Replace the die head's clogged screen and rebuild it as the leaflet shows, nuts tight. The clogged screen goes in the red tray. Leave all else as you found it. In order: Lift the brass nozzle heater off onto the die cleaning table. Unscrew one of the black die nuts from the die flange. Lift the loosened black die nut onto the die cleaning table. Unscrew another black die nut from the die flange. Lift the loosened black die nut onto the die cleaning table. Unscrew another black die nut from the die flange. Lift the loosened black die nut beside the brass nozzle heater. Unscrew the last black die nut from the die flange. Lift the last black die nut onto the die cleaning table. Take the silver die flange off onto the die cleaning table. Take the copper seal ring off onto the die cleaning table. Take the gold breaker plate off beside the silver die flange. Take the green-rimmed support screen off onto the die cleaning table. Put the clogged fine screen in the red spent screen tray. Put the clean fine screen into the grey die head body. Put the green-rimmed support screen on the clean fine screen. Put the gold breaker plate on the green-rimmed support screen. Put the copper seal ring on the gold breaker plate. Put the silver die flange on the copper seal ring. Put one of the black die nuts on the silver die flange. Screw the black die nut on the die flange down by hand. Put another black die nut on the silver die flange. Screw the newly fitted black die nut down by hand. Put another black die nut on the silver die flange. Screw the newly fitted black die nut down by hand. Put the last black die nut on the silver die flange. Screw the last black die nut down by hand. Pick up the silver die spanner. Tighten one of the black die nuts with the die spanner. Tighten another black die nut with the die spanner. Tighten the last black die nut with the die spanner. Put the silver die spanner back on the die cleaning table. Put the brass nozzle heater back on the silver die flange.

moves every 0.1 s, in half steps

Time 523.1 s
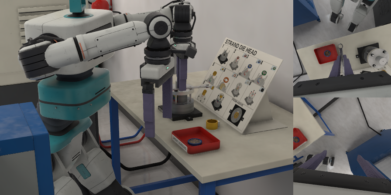C519 R506622547500600500463500407128e437572537 L530634662499600500476500597012e533577740

B508500430
L500500500499500498500 B508500435
L500500500 B507500441
B506499449
L499498503 B505499457
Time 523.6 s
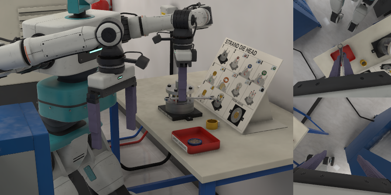C519 R479622530500600500443500418128e408572537 L529634637500600500499500600012e550577710

R503500501 B504500467
L501500502 B503500477
B502500487
R500500500 L501500502
hold
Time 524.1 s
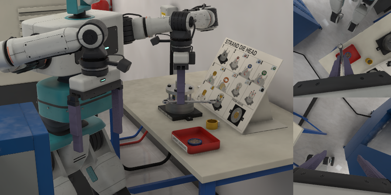C519 R472622527500600500438500421128e399572538 L528634630500600500505500600012e554577700

hold
hold
R500500500
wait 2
L504486501500494500500
L515476501500482500500
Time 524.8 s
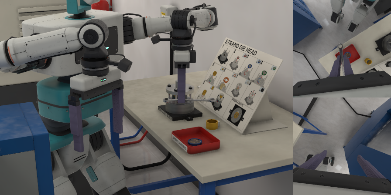C519 R472622527500600500438500421128e399572538 L529632630500600499502501600012e554576701

L542482505500456500500
L568496509500428500500
L586504512500408500500
L593506514499398498500e501496527
L595504513501394497500e499492523
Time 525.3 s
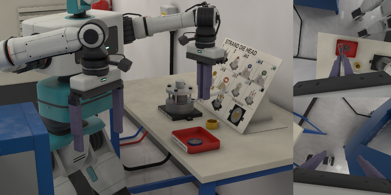C519 R472622527500600500438500421128e399572538 L549632633500600499430500571012e554576707

L597502512501394497500e499496511
L597504512500394500500e500500506
L595504513499394498500e501502502
L595504513499394498500e501500496
L595506513501394497500e499498485
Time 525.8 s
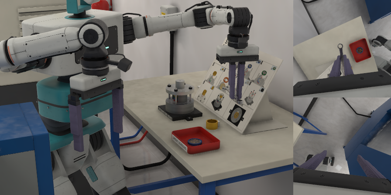C519 R472622527500600500438500421128e399572538 L576633637500600500403500476012e554576708

L594506511501394497500e499498477
L588510511499394498500e500504475
L572526508499394498500e500508475
L552546506499394498500
L530566503499396498500
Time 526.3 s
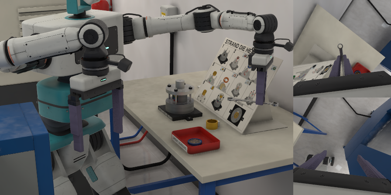C519 R472622527500600500438500421128e399572538 L596641639500600500470500405012e554578702

L515582501499396498500
L506592500500394500500
L502594499500394500500e500536500
L497590499499398498500e501532497
L497580499499410498500e498532501
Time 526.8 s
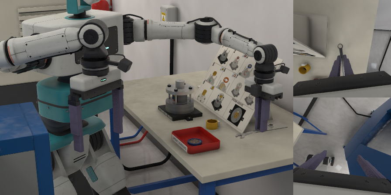C519 R472622527500600500438500421128e399572538 L597666640501600501563500422012e555588701

L499560498498436501500e497526499
L500538500498464501500
L500524500500484500500
L500518500
L500510500
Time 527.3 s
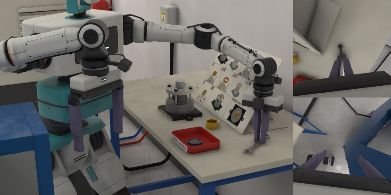C519 R472622527500600500438500421128e399572538 L597675640500600501580500440012e555593700

hold
hold
L500500500
hold
L499500503
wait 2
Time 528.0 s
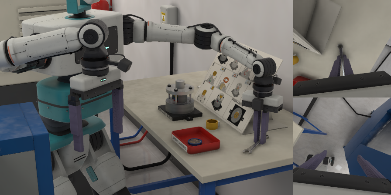C519 R472622527500600500438500421128e399572538 L597675640500600501580500440012e555594700

hold
L500500500500500500540
L500500500498500501540
L500500500498500501540
L500500500500500500538
hold
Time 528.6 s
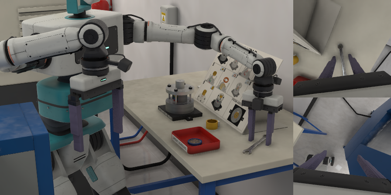C519 R472622527500600500438500421128e399572538 L597675640500600500580500440052e555594701

hold
hold
hold
L500492500
L500478500
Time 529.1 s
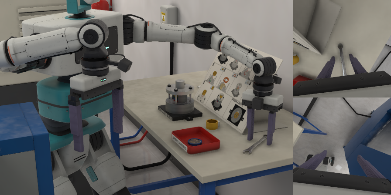C519 R472622527500600500438500421128e399572538 L597674640500600500580500440060e555593701

L497464503500504500500
L489452510500512500500
L471450526500520500500
Re498500501 L449454550500526500500e501470580
L432466567501528502500e494478597
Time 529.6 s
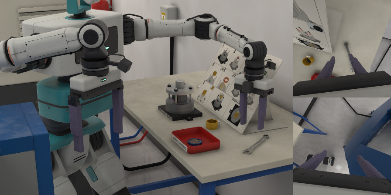C519 R472622527500600500438500421128e399572538 L589661648501600500569499428060e555587712

L419482575501528502500e486488604
L416494578501526502500e479494597
L416502578501526504500
L418510576501526504500
L423518572501526502500
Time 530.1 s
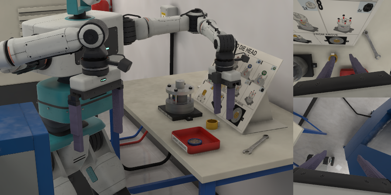C519 R472622527500600500438500421128e399572538 L566661669501600499548499412060e549586740

L438528556503524501500
L464534533503518503500
L484528514501510504500
L494514506501504502500
hold
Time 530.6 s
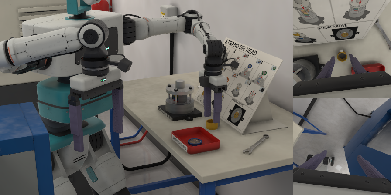C519 R472622527500600500438500421128e399572538 L559667675500600500538500407060e544589748

hold
hold
L500516500
L500532500
L500534500
L500526500
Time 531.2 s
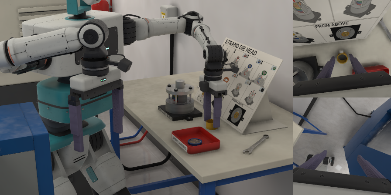C519 R472622527500600500438500421128e399572538 L559672675500600500538500407060e545590747

L500514500
hold
hold
L500500500500500500460
L500500500500500500460
L500500500500500500460
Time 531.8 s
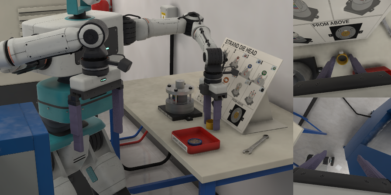C519 R472622527500600500438500421128e399572538 L559674675500600500538500407048e545591747

hold
L500500500500500500460
L500500500500500500490
L500498500500500500490
L500486500500500500490e501488502
L500468500
L500450500
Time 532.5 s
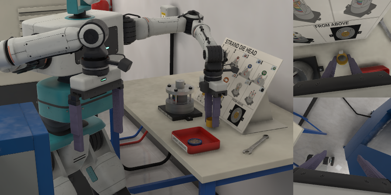C519 R472622527500600500438500421128e399572538 L559671675500600500538500407043e545589748

L500436500
L500414500
L500396500
L500390500
L500398500
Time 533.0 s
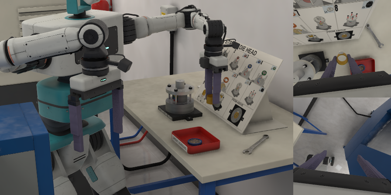C519 R472622527500600500438500421128e399572538 L559646675500600500538500407043e544584749

L500422500
L500448500
L500476500
Le499488498
L502500499
